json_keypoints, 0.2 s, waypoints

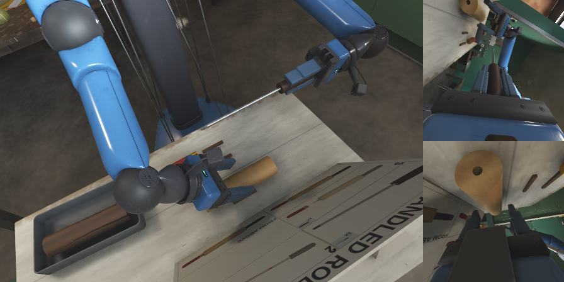R 582 -111 55, 5 74 -67, -100 8 1, 64. L 498 96 136, -8 -100 -1, 24 -3 97, 26. Base. Camera 779 -218 541, -53 19 -83, 53 84 -14
{"right": {"points": [575.0, -199.9, 135.9, 623.6, -114.5, 55.1, 539.5, -107.9, 55.5]}, "left": {"points": [506.9, 215.7, 136.8, 503.1, 95.5, 158.1, 492.3, 96.6, 113.8]}, "base": [0.0, 0.0, 0.000]}

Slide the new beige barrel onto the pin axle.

{"right": {"points": [575.3, -198.6, 117.3, 624.0, -113.1, 36.8, 539.9, -106.5, 37.0]}, "left": {"points": [506.6, 215.5, 136.7, 499.8, 95.6, 145.7, 495.0, 96.1, 126.2]}, "base": [0.0, 0.0, 0.001]}
